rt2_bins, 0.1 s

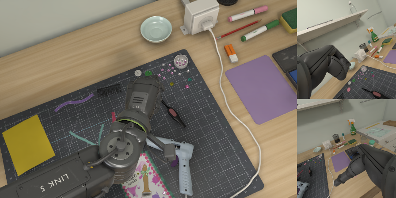R 508 -29 1000, -8 77 -64, 100 3 -9, 81, tips 13 -10 103, 18 89 104, 3 90 105, -11 90 102, -24 88 86. L 466 373 947, 58 -9 -81, -80 -25 -54, 0, tips 18 -38 67, 15 -40 105, 5 -37 63, -9 -34 56, -19 -33 50. Camera 226 272 1486, 36 20 -91, 38 -92 -5

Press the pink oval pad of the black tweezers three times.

0 128 128 128 128 128 128 0 128 128 128 128 128 128 128 128 128 128 128 128 128 128 128 130 125 114 135 131 117 255 128 128 128 128 128 128 128 128 128 128 128 128 128 128 128
